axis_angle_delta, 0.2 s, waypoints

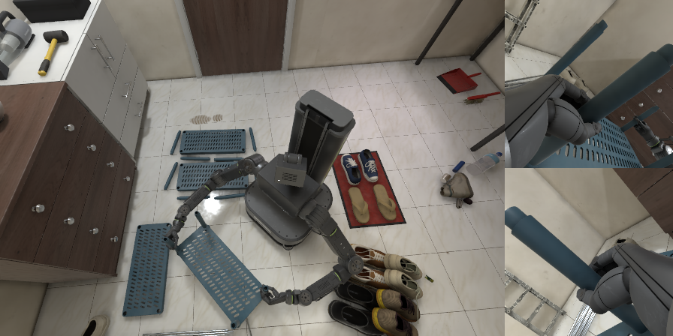R 658 -232 299, 38 93 -1, 93 -38 0, 2, tips 13 30 102, 20 46 103, 6 43 104, -8 37 47, -18 35 43. L 467 232 299, 8 -100 0, -100 -8 0, 3, tips 12 -29 104, 21 -46 105, 5 -42 104, -9 -37 47, -18 -35 42. Base. Camera 503 252 1559, -33 -36 -87, -71 71 -3

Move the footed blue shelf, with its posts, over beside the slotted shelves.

right position: 0.0 0.0 0.1; rotation: 0.99 0.17 -0.02 0.2; gripper: 0.0; thumb: 0.6 3.0 -1.7; index: -0.4 -1.7 -0.9; middle: -0.2 -0.9 -0.5; ring: 0.0 0.0 0.0; little: 0.0 0.0 0.0
left position: 0.0 0.0 0.0; rotation: -0.47 0.02 -0.88 0.3; gripper: 0.0; thumb: 0.6 -3.4 -1.9; index: -0.6 2.1 -1.1; middle: -0.1 1.3 -0.8; ring: 0.0 0.1 0.1; little: 0.0 0.0 0.0
base: 1.1 1.0 -4.4
